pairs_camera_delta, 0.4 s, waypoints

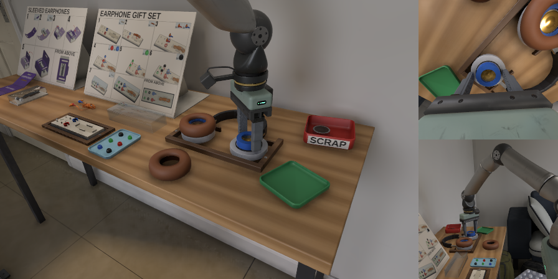R 89 -6 631, 6 85 52, -28 -49 83, 66. Camera 374, -6 -85 -53

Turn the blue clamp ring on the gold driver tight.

position x=+0 y=+0 z=-1 rotation rx=-2.7 ry=-41.0 rz=-25.5
